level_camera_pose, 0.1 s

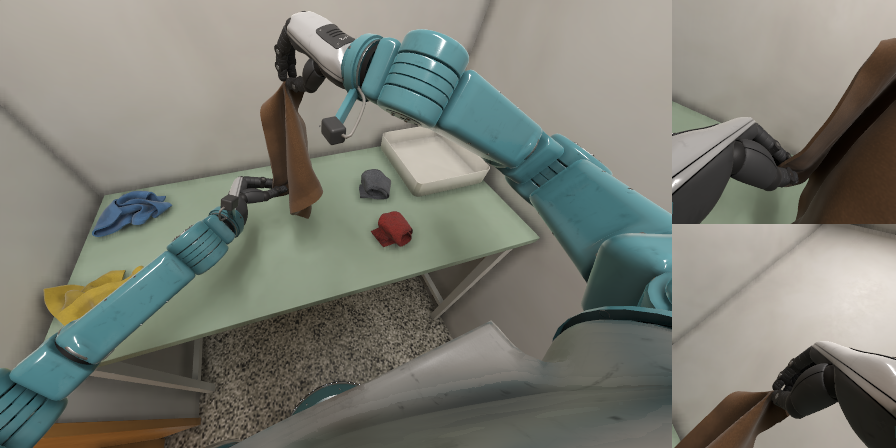R -71 157 409, -50 67 55, -45 -74 50, 0, tips 16 43 122, 22 55 124, 4 54 124. L -130 384 409, 78 31 55, 57 0 -82, 0, tips 14 -38 125, 21 -50 126, 5 -51 126. Base. Head -22 52. Camera 1356, 0 79 61, 100 0 0
R482539352450567555455426550000t500500500i500500500m500500500 L467596352578531555557500418000t500500500i500500500m500500500 B500500500 E500500

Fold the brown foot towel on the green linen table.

Rt501513494i499490496m500496498 Lt503475490i499515494m500507497 E501500
